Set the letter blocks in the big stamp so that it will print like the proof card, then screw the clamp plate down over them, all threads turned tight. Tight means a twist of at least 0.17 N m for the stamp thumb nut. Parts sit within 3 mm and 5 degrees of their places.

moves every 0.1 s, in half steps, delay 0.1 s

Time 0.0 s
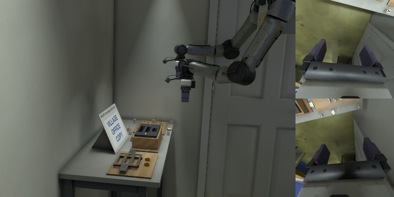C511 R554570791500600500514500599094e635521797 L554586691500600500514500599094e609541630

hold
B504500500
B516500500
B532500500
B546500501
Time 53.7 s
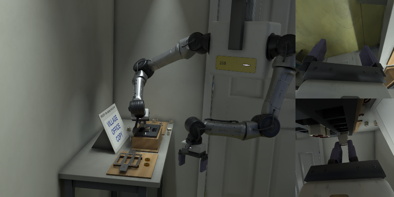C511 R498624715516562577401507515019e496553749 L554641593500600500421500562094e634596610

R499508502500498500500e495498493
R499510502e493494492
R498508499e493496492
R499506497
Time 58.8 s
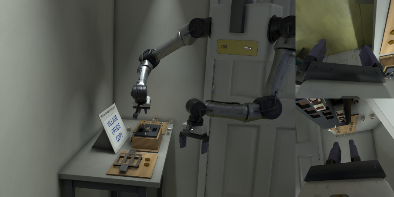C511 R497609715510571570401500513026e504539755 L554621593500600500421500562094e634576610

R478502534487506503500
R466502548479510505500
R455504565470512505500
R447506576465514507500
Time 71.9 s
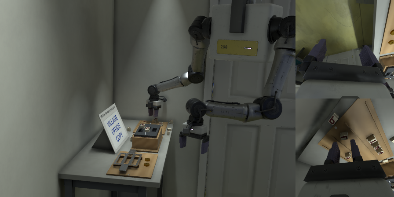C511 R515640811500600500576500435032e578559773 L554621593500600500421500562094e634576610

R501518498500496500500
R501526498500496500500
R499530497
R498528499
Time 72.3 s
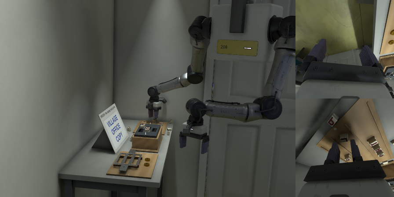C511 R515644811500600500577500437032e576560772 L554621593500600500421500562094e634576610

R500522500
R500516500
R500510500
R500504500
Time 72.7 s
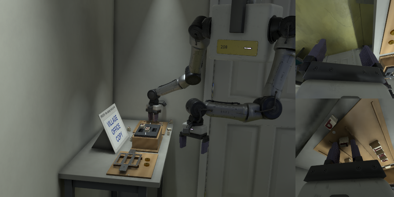C511 R515648811500600500577500437032e573561771 L554621593500600500421500562094e634576610

hold
R502500501500500500468
hold
hold
hold
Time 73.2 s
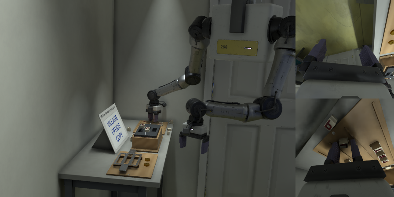C511 R515649811500600500577500437032e573562771 L554621593500600500421500562094e634576610

hold
hold
hold
hold
R500492500
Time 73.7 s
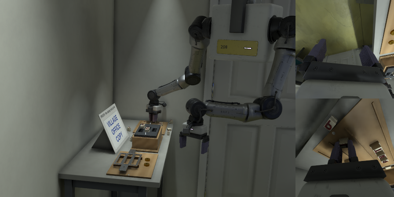C511 R515649811500600500577500437019e573562771 L554621593500600500421500562094e634576610

R499480497
R499458493
R496440482501498498500
R492424458501492498500
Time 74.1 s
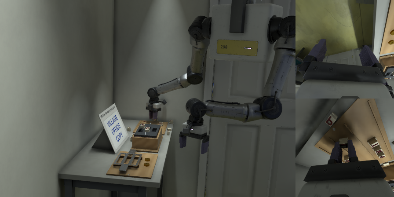C511 R515643810500600500577500437019e576561772 L554621593500600500421500562094e634576610

R486416430499488497500
R481420401500486496500e541486503
R477434383500484496500
R474456372500482496500
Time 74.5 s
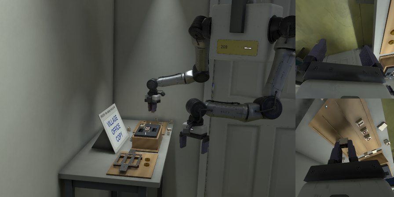C511 R512626794502600502583499444019e586557773 L554621593500600500421500562094e634576610

R475474370500480496500
R474488367501480494500
R475496370501480494500
R473500369502480496500e466530474
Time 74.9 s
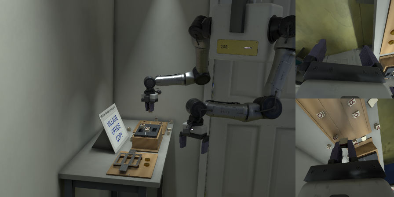C511 R507621768505600503590497456019e586561770 L554621593500600500421500562094e634575610

R475500370502482496500e461530471
R475500373502482496500e455532466
R475500373502480496500e449532460
R474500372502480496500e442534455
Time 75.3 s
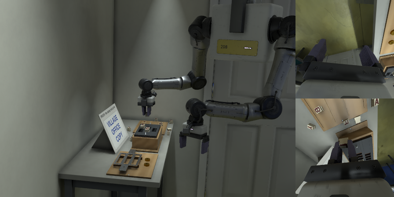C511 R503621741507600506595496468019e579567763 L554621593500600500421500562094e634576610

R475500375502482496500e439532448
R476500380502482496500e441530445
R479502392504484497500e446524448
R485514420504488497500
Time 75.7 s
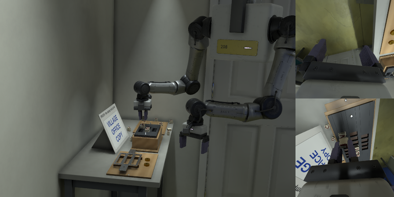C511 R498621715508599509598494481019e567574753 L554621593500600500421500562094e634575610

R489524447501492498500
R495528475
R499524493
R500516500
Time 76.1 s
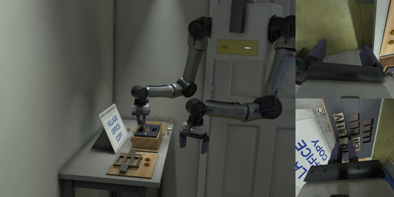C511 R496626705509599510599493486019e561577745 L554621593500600500421500562094e634575610

R500510500
hold
hold
hold
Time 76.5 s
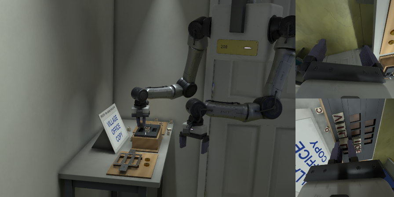C511 R496628705509599510599493486019e561577745 L554621593500600500421500562094e634575610

R502502501
R502506501
R500510500
R500510500
R501508498
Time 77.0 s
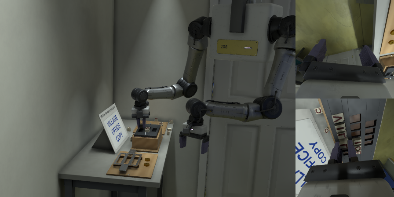C511 R496629706509599510599493486019e561577744 L554621593500600500421500562094e634575610

R500506500
R498504499
R495502497
R495502497499500502500
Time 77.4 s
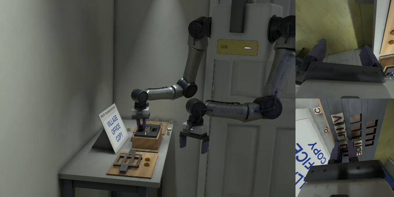C511 R496630705509599510599493486019e561577744 L554621593500600500421500562094e634575610

R496502498496500503500
R500504500492500507500
R500506500488500510500
R500508500487500511500
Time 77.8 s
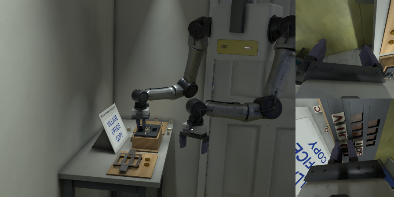C511 R496631705506600507599495486019e562577744 L554621593500600500421500562094e634575610

R500506500488500510500
R500504500492500507500
R500504500
R500504500499500502510
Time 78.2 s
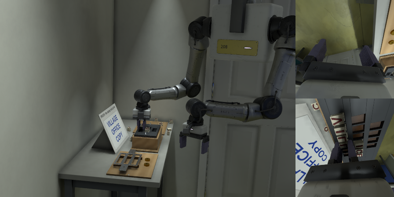C511 R496632706500600500599500486019e566577746 L554621593500600500421500562094e634575610

R500502500500500500507
hold
hold
hold
hold
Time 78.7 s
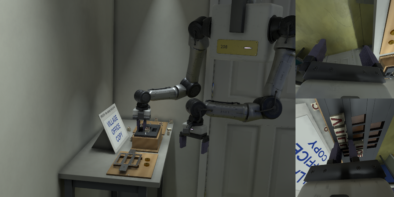C511 R496633706500600500599500486027e567577746 L554621593500600500421500562094e634575610

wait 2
R500492500
R500482500
R501470503e497494514
R503464508500498500506
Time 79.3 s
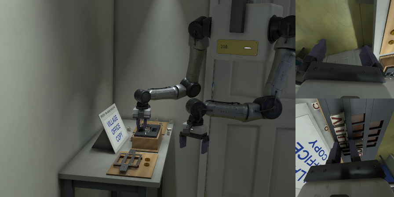C511 R496631705500600499599500486026e567577746 L554621593500600500421500562094e634575610

R507470526
R514484548
R525494574500498500500
R531498597500496500500
